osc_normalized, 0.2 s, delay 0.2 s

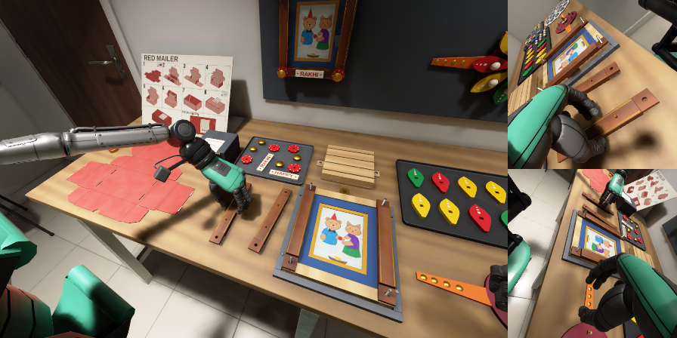R 386 -212 120, 0 0 -100, 17 99 0, 35, tips 15 22 124, 24 72 125, 7 72 125, -10 40 66, -21 39 60. L 409 303 29, 0 0 -100, -13 99 0, 34, tips 15 -22 124, 24 -71 126, 6 -72 126, -10 -40 66, -22 -39 59. Base. Head 30 35. Camera 141 44 481, 62 41 -67, 49 -87 -7

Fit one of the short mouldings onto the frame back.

[0.000, 0.000, 0.000, 0.000, 0.000, 0.000, 0.26, 0.000, 0.000, 0.000, 0.000, 0.000, 0.000, 0.000, 0.000, 0.000, 0.000, 0.000, 0.000, 0.000, 0.000, 0.000, -0.001, 0.000, -0.007, 0.000, 0.000, 0.000, 0.27, 0.000, 0.000, 0.000, 0.000, 0.000, 0.000, 0.000, 0.000, 0.000, 0.000, 0.000, 0.000, 0.000, 0.000, 0.000, 0.000, 0.000, 0.000, 0.000, 0.000]
